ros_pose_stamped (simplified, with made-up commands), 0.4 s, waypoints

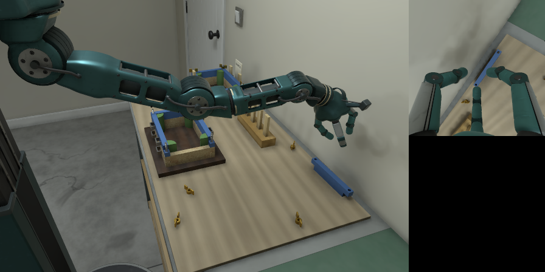R 817 -124 199, 44 -13 -89, -90 -6 -43, 43, tips 0 -30 153, 26 15 152, -26 15 153. Base. Camera 202 -697 709, 26 79 -56, 95 -32 -2
pose: {position: {x: 0.8171, y: -0.1244, z: 0.1991}, orientation: {x: -0.697, y: 0.678, z: -0.207, w: 0.110}}
gripper: {position: 0.0428}
thumb: {thumb_x: 0.0000, thumb_y: -0.0295, thumb_z: 0.1528}
index: {index_x: 0.0258, index_y: 0.0149, index_z: 0.1519}
middle: {middle_x: -0.0257, middle_y: 0.0149, middle_z: 0.1525}
base: {forward: 0.0000, left: 0.0000, turn_left: 0.000}

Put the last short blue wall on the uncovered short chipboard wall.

pose: {position: {x: 0.8174, y: -0.1245, z: 0.1030}, orientation: {x: -0.697, y: 0.678, z: -0.207, w: 0.110}}
gripper: {position: 0.0431}
index: {index_x: 0.0259, index_y: 0.0144, index_z: 0.1519}
middle: {middle_x: -0.0256, middle_y: 0.0152, middle_z: 0.1524}
